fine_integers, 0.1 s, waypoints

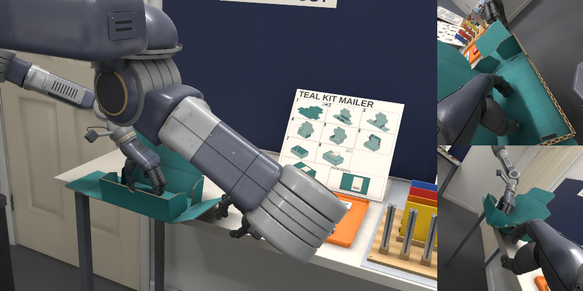R 352 -254 839, 22 50 -84, 34 77 54, 34, tips 16 31 124, 23 80 127, 6 79 124, -10 40 62, -21 40 56. L 432 37 817, 4 1 -100, -5 100 1, 55, tips 14 -13 124, 24 -84 124, 7 -83 125, -9 -41 64, -21 -40 58. Base. Camera -469 -616 1344, 85 41 -33, 45 -89 5
35241,-25437,83916,5950,28434,8362,3387,1644,3093,12383,2258,8023,12738,596,7937,12429,-957,4016,6182,-2073,3972,5581,43188,3710,81698,-838,30972,148,5478,1396,-1349,12424,2379,-8384,12426,652,-8271,12470,-947,-4089,6433,-2083,-3965,5789,0,0,0

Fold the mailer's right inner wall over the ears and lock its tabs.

37902,-23104,87460,3804,29545,7705,4933,1488,1307,12434,2362,8066,12528,650,8020,12538,-959,4118,6529,-2076,3881,5978,43022,4234,80515,-807,30999,602,5710,1510,-1111,12406,2390,-8268,12534,643,-8284,12528,-951,-4088,6387,-2101,-3948,5733,1,13,7
